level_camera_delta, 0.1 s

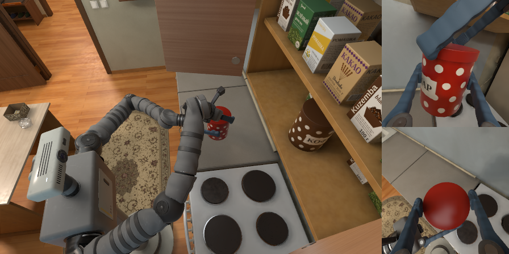R 102 719 609, 40 76 52, 81 -2 -59, 109. L 99 789 606, 99 -1 -17, -17 -1 -99, 101. Camera 2040, -3 80 60, 100 4 0

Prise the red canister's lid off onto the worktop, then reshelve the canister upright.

R500495500497500496490 L500501500501500501491
